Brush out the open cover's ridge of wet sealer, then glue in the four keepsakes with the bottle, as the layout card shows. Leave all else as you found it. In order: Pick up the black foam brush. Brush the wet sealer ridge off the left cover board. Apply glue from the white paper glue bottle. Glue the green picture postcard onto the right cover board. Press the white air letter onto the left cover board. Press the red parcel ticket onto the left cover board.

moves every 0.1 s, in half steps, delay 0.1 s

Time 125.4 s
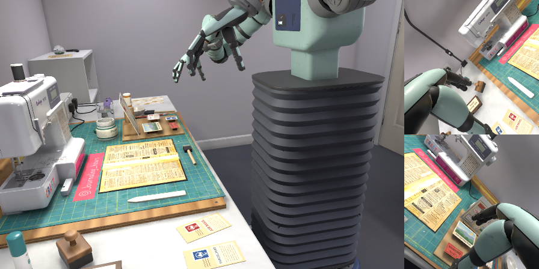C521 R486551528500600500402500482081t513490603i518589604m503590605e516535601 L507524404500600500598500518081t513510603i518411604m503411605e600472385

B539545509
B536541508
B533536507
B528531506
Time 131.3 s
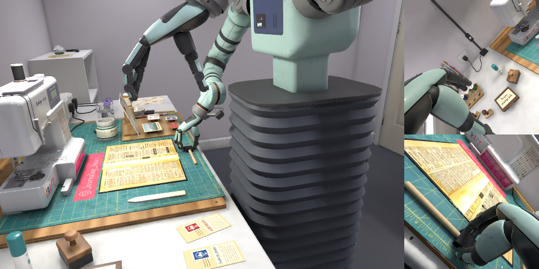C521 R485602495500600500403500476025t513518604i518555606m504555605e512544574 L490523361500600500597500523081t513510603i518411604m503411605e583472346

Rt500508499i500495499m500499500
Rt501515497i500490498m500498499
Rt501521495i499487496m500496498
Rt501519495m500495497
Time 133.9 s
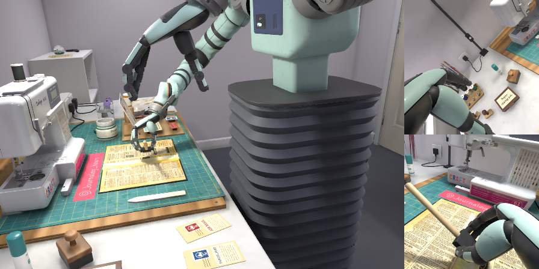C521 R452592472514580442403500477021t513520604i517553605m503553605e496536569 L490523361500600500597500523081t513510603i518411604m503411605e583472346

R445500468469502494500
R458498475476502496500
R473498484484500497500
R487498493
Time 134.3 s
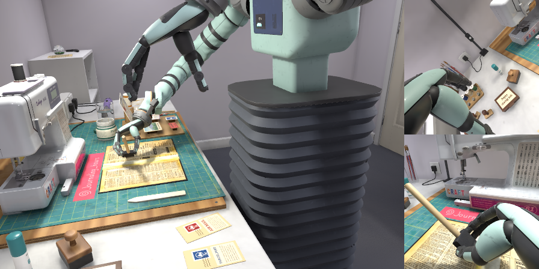C521 R441592464517566427403500477021t512520604i517553605m503554605e491535562 L489524361500600500597500523081t513510603i518411604m503411605e583472346

hold
hold
hold
R504516494
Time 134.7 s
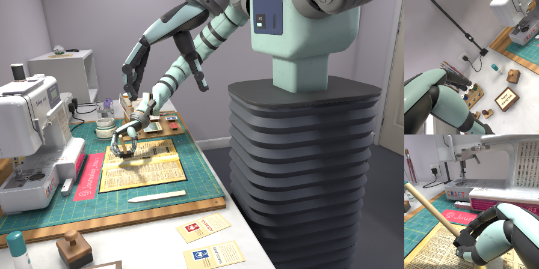C521 R440592464517564426403500477021t512520604i517553605m503554605e490535560 L490523361500600500597500523081t513510603i518411604m503411605e584472346

R503534488
R505530484
R508518475
R511508461
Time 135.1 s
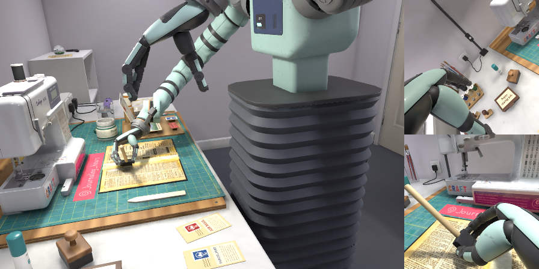C521 R441598460518564425403500477021t512520604i517553605m503554605e491538555 L489523361500600500597500523081t513510603i518411604m503411605e583472346

R514500449
R514494451
R511488459
R503480482
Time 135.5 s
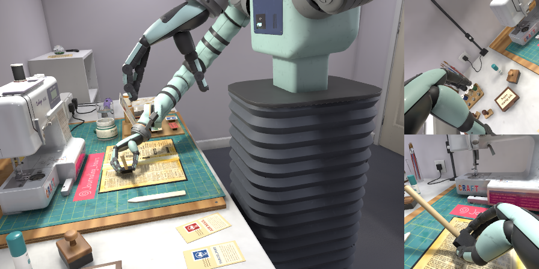C521 R443598450518565426403500477021t512520604i517553605m503554605e492542547 L490524361500600500597500523081t513510603i518411604m503411605e584472346

R493474509
R477482538498500500500
R466496557
R466500557
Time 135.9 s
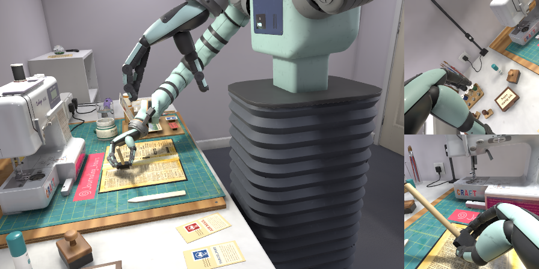C521 R440595453517564425403500477021t512520604i517553605m503554605e490540549 L490523361500600500597500523081t513510603i518411604m503411605e583472346

R471504544
R485512519
R500518496
R508512471
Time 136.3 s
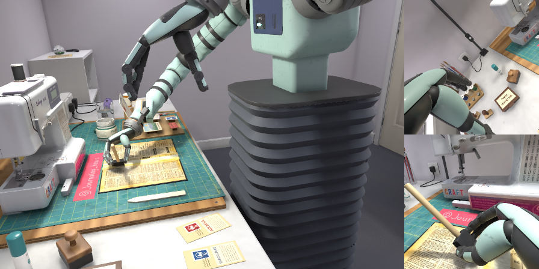C521 R435597460517564425403500477021t512520604i517553605m503554605e486535552 L489523361500600500597500523081t513510603i518411604m503411605e584472346

R512502453
R514496447
R514494451
R510482469
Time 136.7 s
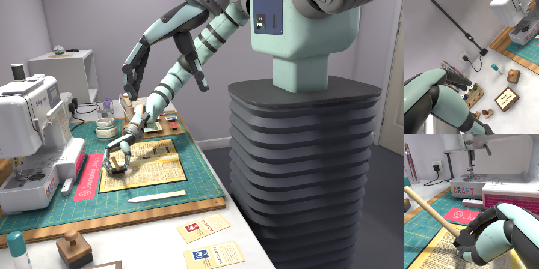C521 R437598450518564425403500477021t512520604i517553605m503554605e488538544 L490524361500600500597500523081t513510603i518411604m503411605e584472346

R501472492e492490503
R485478519e481478516
R473490542e478472522
R466498557e476468524
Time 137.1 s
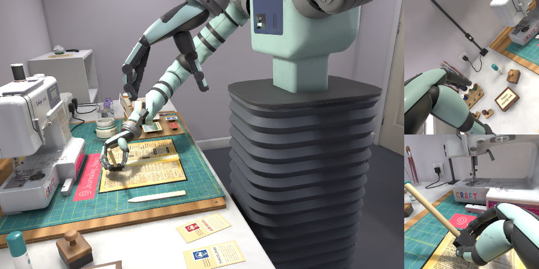C521 R436595450517564425403500477021t512520604i517553605m503554605e486537544 L490524361500600500597500523081t513510603i518411604m503411605e583472346

R466502557
R477510538
R491518511
R503514484
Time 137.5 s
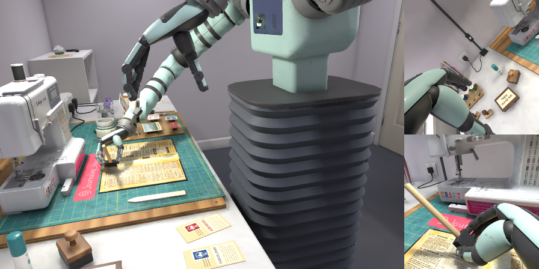C521 R429597459517564425403500477021t512520604i517553605m503554605e482531547 L489523361500600500597500523081t513510603i518411604m503411605e584472346

R511504465
R514500453
R516496447
R513486457
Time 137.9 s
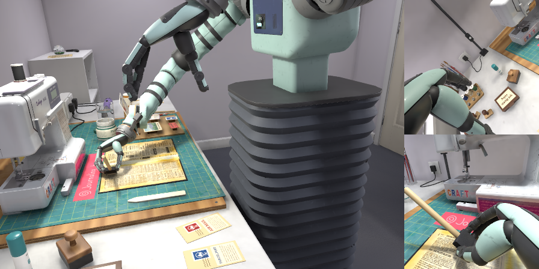C521 R431598450518564425403500477021t512520604i517553605m503554605e483533541 L490523361500600500597500523081t513510603i518411604m503411605e584472346

R510478475
R512478503
R516484531
R527492558
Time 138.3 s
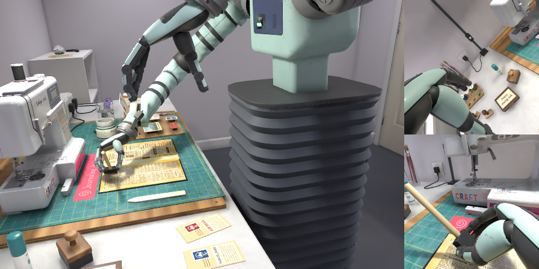C521 R434595447517564425403500477021t512520604i517553605m503554605e484535540 L489524361500600500597500523081t513510603i518411604m503411605e583472346

R532498574
R529500566
R522500546
R512500523
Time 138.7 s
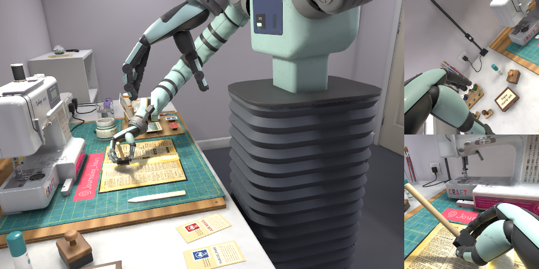C521 R440595461517564425403500478021t512520604i517553605m503554605e490537554 L490523361500600500597500523081t513510603i518411604m503411605e584472346

R505498508
hold
hold
R502510498
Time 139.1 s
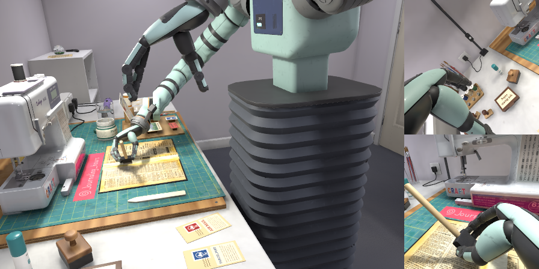C521 R440595462517564425403500477021t512520604i517553605m503554605e491537557 L489524361500600500597500523081t513510603i518411604m503411605e583472346

R501520492
R506514475
R511504461
R512500451t501518495i500486495
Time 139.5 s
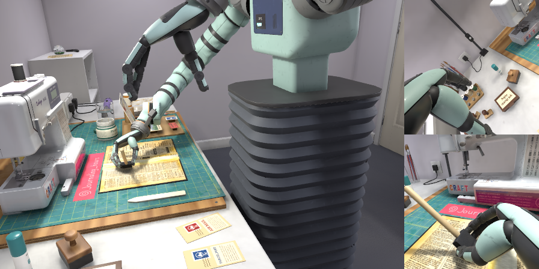C521 R441598458518564425403500477021t512520604i517553605m503554605e491539554 L490523361500600500597500523081t513510603i518411604m503411605e584472346

R514494447e503512460
R511484459
R506476477
R494478504
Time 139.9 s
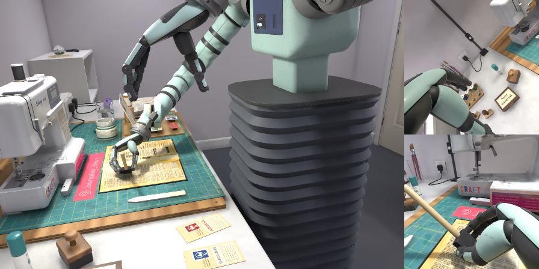C521 R443597448517564425403500477021t512520604i518553605m503554605e492542546 L490524361500600500597500523081t513510603i518411604m503411605e583472346

R482486529
R470494548
R464500559
R470504548
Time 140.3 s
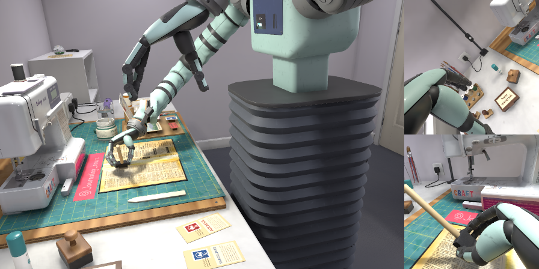C521 R438595455517564425403500477021t512520604i518553605m503554605e489538550 L490523361500600500597500523081t513510603i518411604m503411605e583472346

R482508529
R494512504
R505514484
R511508463
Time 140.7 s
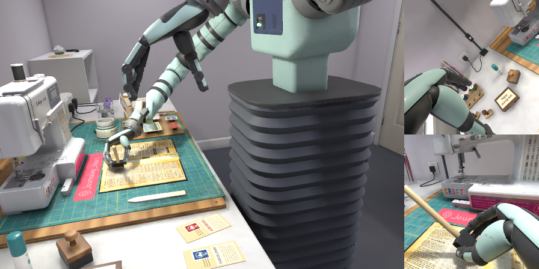C521 R435598459517564425403500477021t512520604i518553605m503554605e486535551 L490523361500600500597500523081t513510603i518411604m503411605e584472346

R514500449
R514494449t503519495
R513490459
R504480480
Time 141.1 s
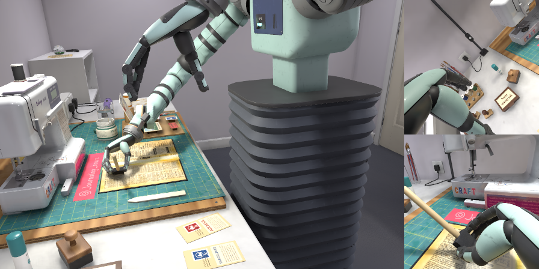C521 R437598449518564425403500477021t512520604i518553605m503554605e487538543 L490524361500600500597500523081t513510603i518411604m503411605e584472346

R496474502
R480482530
R470494550
R466498557
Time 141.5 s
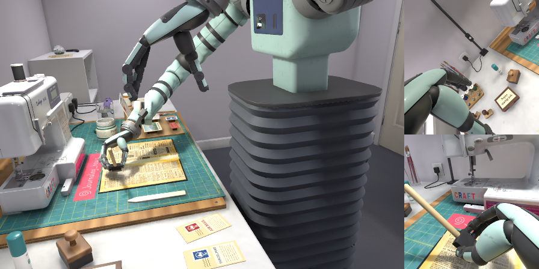C521 R435595451517564425403500477021t512520604i518553605m503554605e486536544 L490523361500600500597500523081t513510603i518411604m503411605e583472346

R470502550
R482510527
R494518504
R506514479
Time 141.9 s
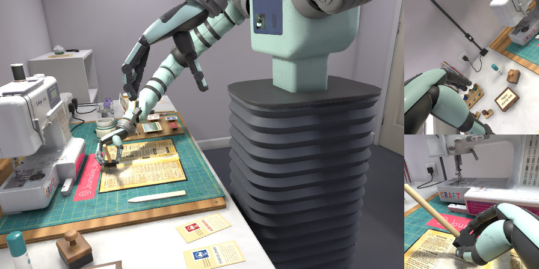C521 R429597459517564425403500477021t512520604i518553605m503554605e482531547 L489523361500600500597500523081t513510603i518411604m503411605e584472346

R513502459
R514498451
R514496449
R511484461
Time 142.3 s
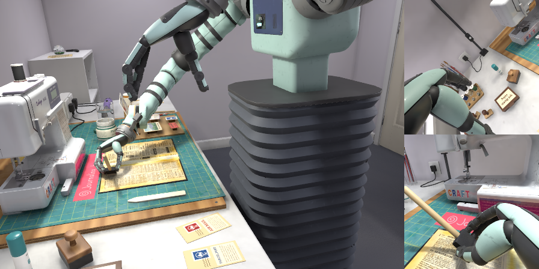C521 R431598450518564425403500477021t512520604i518553605m503554605e483533540 L490524361500600500597500523081t513510603i518411604m503411605e584472346

R509476481
R513478507
R519486533
R527494558
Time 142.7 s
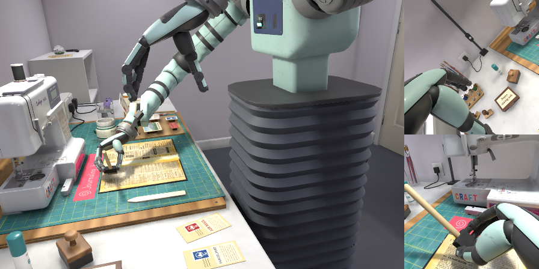C521 R434595447517564425403500477021t512520604i518553605m503554605e484535540 L489524361500600500597500523081t513510603i518411604m503411605e583472346

R532498574
R527500564
R520500545
R512498523
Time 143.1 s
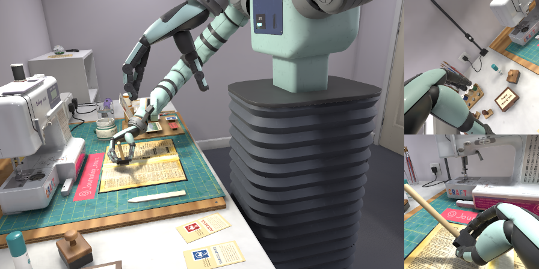C521 R439595461517564425403500478021t512520604i518553605m503554605e490537554 L490523361500600500597500523081t513510603i518411604m503411605e584472346

hold
hold
hold
R502512498
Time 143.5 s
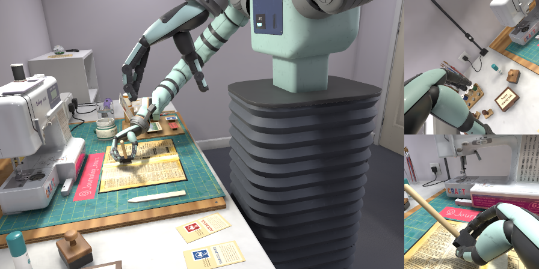C521 R440595462517564425403500477021t512520604i518553605m503554605e491537557 L489524361500600500597500523081t513510603i518411604m503411605e583472346

R505522492
R508516473
R511504457
R514498449
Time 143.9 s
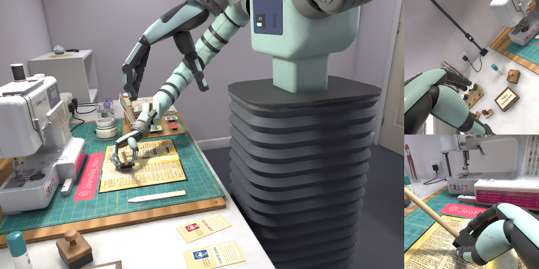C521 R441599458518564425403500477021t512520604i518553605m503554605e491539553 L490523361500600500597500523081t513510603i518411604m503411605e584472346

R516494447
R511484461e500506474
R503474482t504519495i499486495m501495499
R491478511
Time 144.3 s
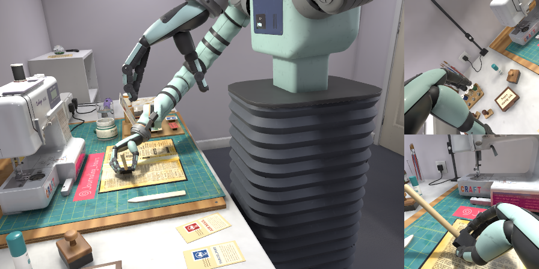C521 R443597448517564425403500477021t512520604i518553605m503554605e493542546 L490524361500600500597500523081t513510603i518411604m503411605e583472346

R479488536
R468496555
R463500561
R473508544
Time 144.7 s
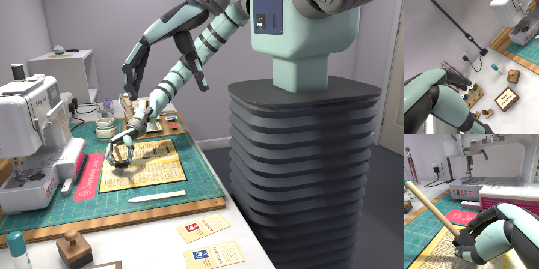C521 R438595456517564425403500477021t514520604i518553605m504553605e489538550 L490523361500600500597500523081t513510603i518411604m503411605e583472346

R487514519
R499512492
R508508473
R513504457t501519495
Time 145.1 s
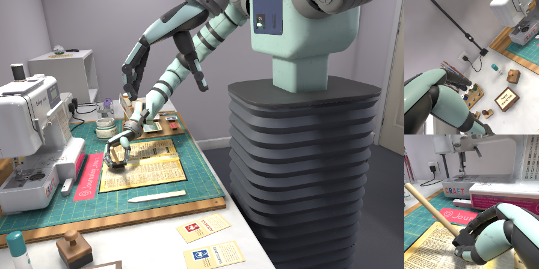C521 R435598458518564425403500477021t514520604i518553605m504553605e486535550 L490523361500600500597500523081t513510603i518411604m503411605e584472346

R514498447
R512490453
R509482467
R499480492
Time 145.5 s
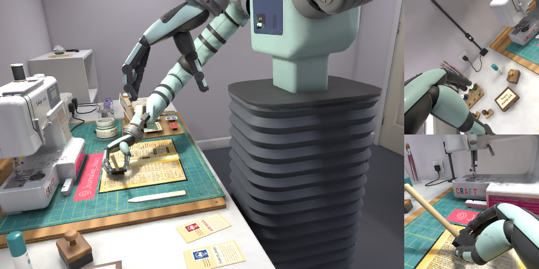C521 R437598448518564425403500477021t513520604i518553605m504553605e488539543 L490524361500600500597500523081t513510603i518411604m503411605e584472346

R489480515
R475488542
R464496559
R466500555
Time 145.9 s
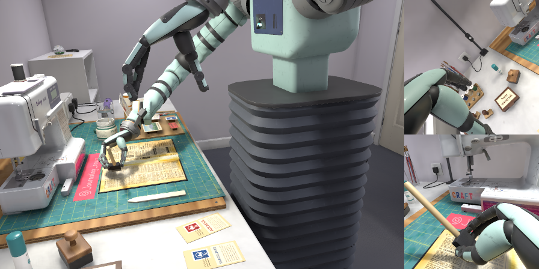C521 R434595453517564425403500477021t513520604i518553605m504553605e486536545 L490523361500600500597500523081t513510603i518411604m503411605e583472346

R477506538
R491512513
R501516490
R509510465
